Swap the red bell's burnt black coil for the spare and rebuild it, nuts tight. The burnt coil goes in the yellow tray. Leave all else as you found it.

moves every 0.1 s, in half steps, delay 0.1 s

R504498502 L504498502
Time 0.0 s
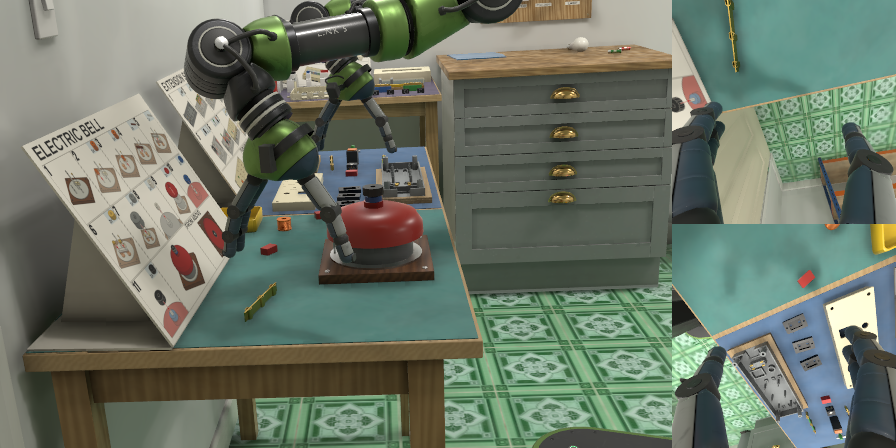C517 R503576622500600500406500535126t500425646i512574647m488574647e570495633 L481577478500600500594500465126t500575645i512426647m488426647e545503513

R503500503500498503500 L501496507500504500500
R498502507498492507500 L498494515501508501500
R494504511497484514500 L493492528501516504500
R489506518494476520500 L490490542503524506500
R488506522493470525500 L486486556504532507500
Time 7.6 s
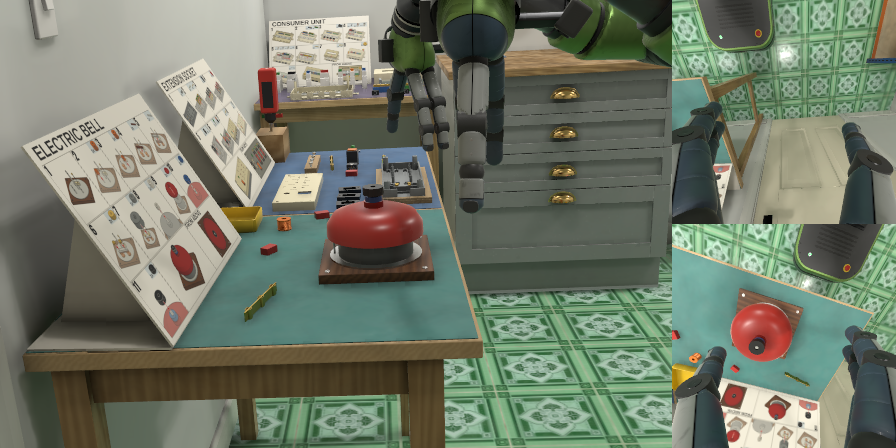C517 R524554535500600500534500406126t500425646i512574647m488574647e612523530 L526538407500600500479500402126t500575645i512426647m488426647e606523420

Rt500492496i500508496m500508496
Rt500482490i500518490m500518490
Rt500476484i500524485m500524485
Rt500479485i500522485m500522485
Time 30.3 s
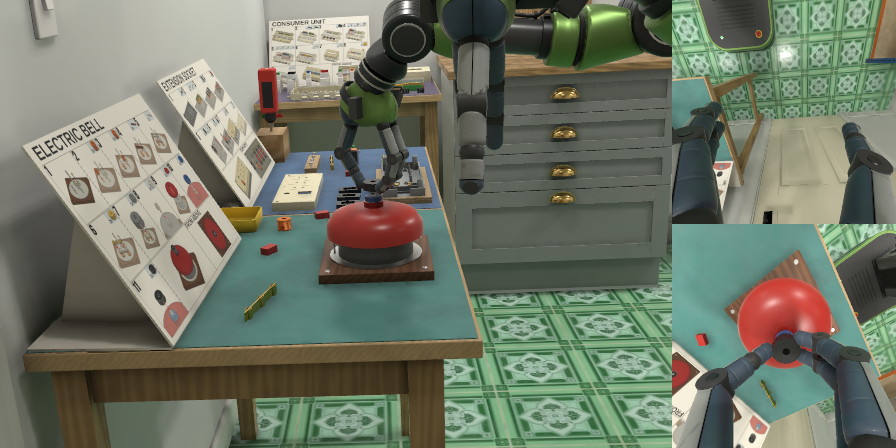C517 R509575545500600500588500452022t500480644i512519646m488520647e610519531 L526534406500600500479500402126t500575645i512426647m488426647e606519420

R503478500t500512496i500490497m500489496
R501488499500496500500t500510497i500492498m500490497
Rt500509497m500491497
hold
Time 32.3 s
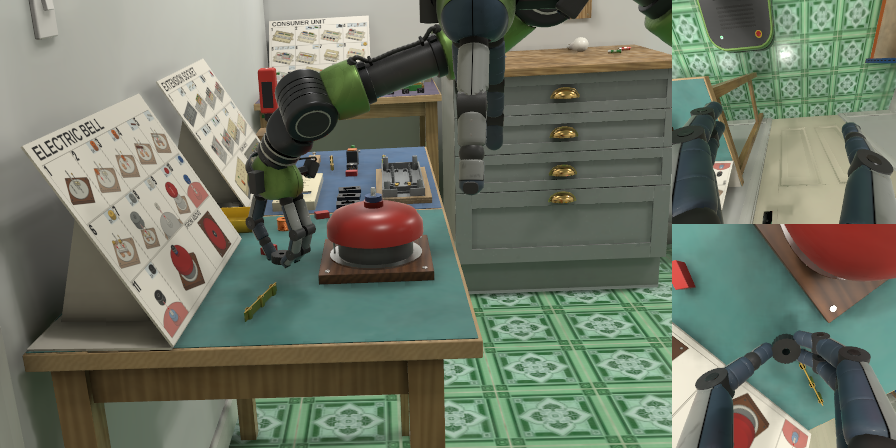C517 R473598530500600500578500437022t500480645i512519646m488520646e567507526 L526534406500600500479500402126t500575645i512426647m488426647e607519420

R503538500500500500500
hold
R503510500
hold
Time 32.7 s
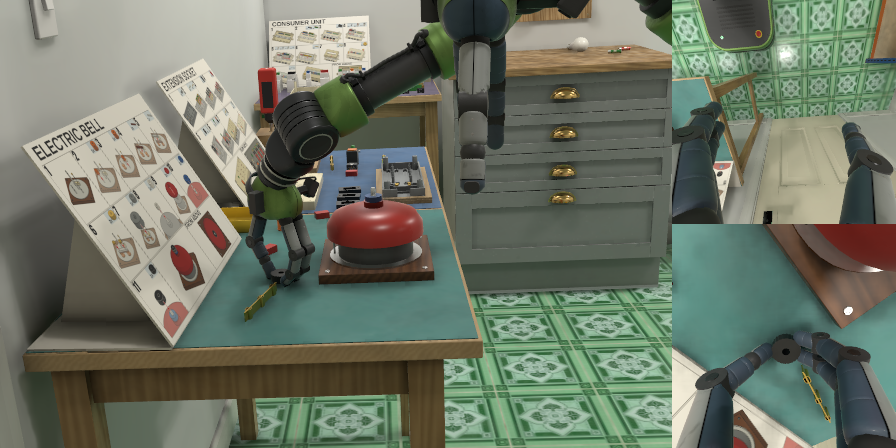C517 R473604530500600500578500437022t500480645i512519646m488520646e560502526 L526534406500600500479500402126t500575645i512426647m488426647e607519420

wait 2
Rt500511496i500492497m500491497
Rt500504499i500497499m500497499
Rt500499500i500501500m500501500
Rt500498500i500502500m500502500
Rt500496500i500503500m500503500
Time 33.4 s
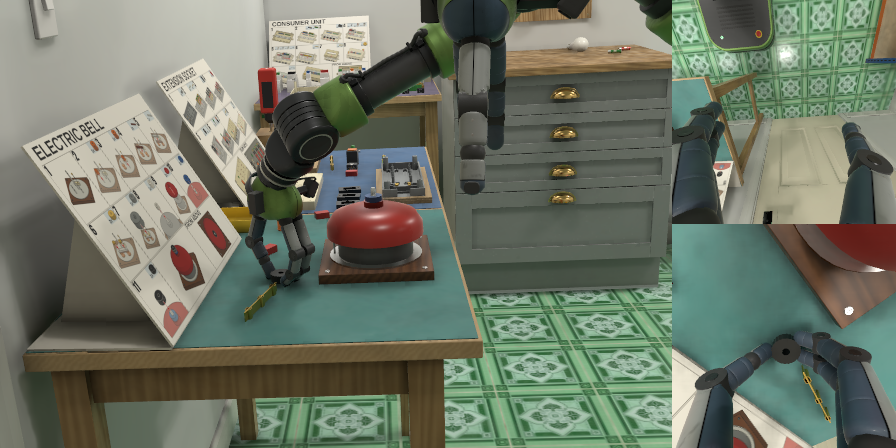C517 R473604530500600500578500438023t500480645i512519646m488520646e559502526 L526534406500600500479500402126t500575645i512426647m488426647e606519420

Rt500496500i500505500m500505500
Rt500490501i500511501m500510501
Rt500488501i500513501m500511501
Rt500487501i500513501m500512501
Rt500490501i500511501m500510501
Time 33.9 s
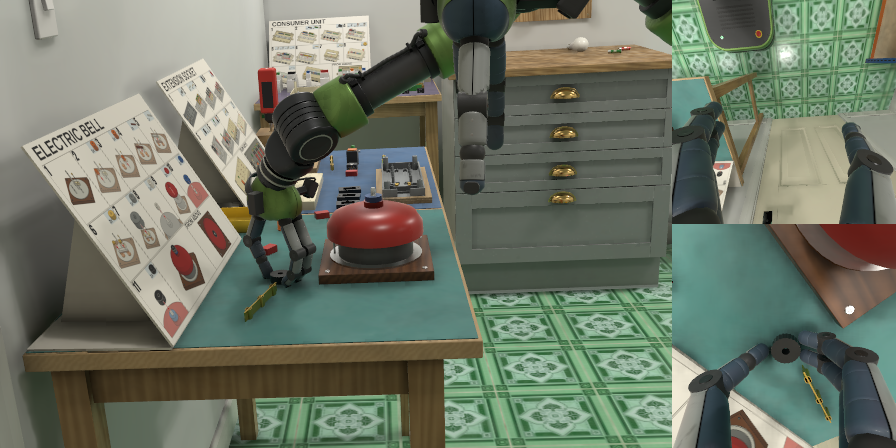C517 R473604530500600500578500438036t500473645i512526646m488526646e559502525 L526534406500600500479500402126t500575645i512426647m488426647e606519420

R507502502t500493501i500509501
R507494502t500501500i500501501m500500501
R507484502t500513498i500491499m500491499
R504476502t500526493i500480496m500481496
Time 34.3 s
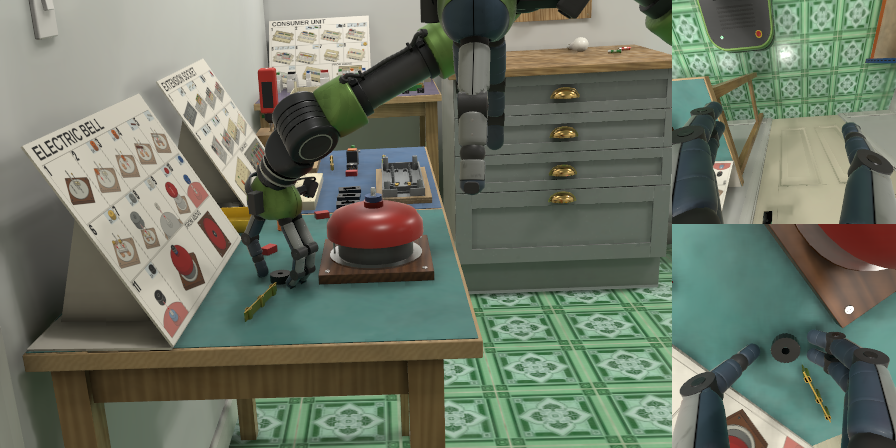C517 R473604530500600500578500437052t500464645i512534646m488533646e560502526 L526534406500600500479500402126t500575645i512426647m488426647e607519420

R503470500t500534487i500472492m500473492
R503476500t500493502i500504501m500505501
hold
hold
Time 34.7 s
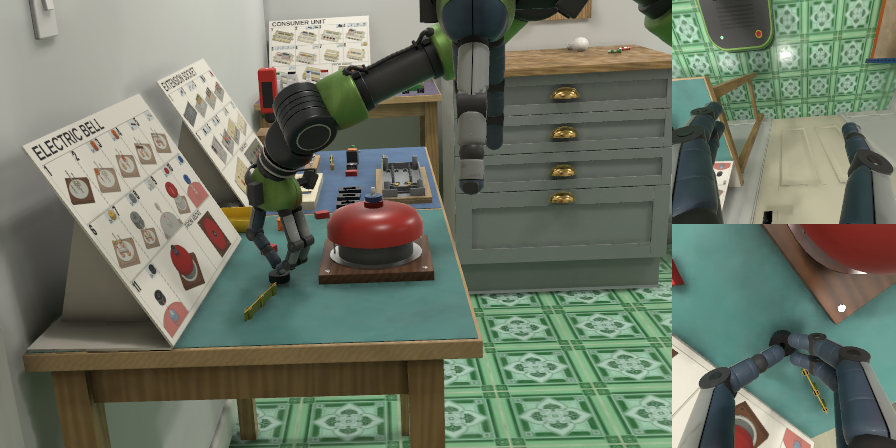C517 R473600530500600500578500437004t500492638i512512642m488513642e564505526 L526534406500600500479500402126t500575645i512426647m488426647e607519420

Rm500508502
hold
hold
hold
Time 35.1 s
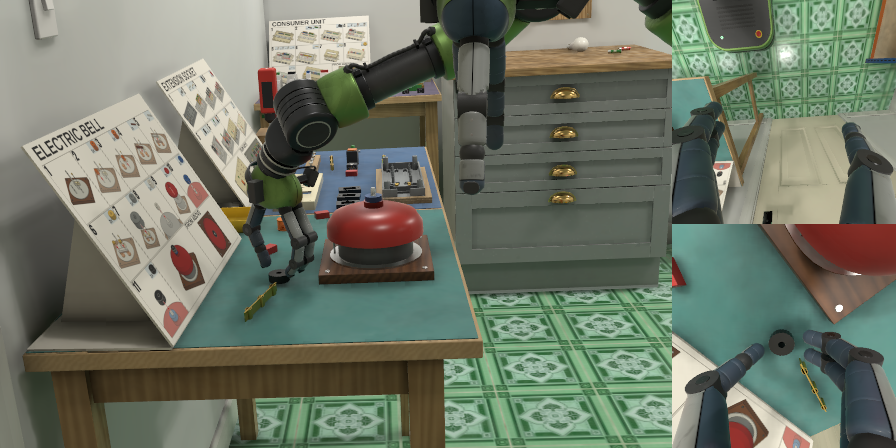C517 R473600530500600500578500437043t500469645i512529646m488529646e564505526 L526534406500600500479500402126t500575645i512426647m488426647e607519420

R503482500t500496500i500505501m500504500
R504466502t500487500i500513501m500512500
R506438503t500479500i500521500m500521500
R513416505500502500500t500474500i500526500m500526500
